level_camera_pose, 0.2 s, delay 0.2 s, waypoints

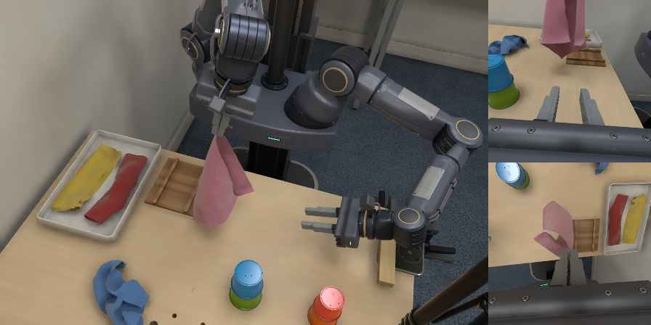R -15 618 608, -17 98 4, -96 -18 22, 2. L 203 854 554, -89 34 29, 31 0 95, 30. Base. Camera 988, 4 76 64, 100 -6 0
R496655402483598504404482522002 L551713388411534529531500595030 B500500500

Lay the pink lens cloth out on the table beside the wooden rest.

R496655402483598504404483521003 L549712391411534529531500595036 B500499500
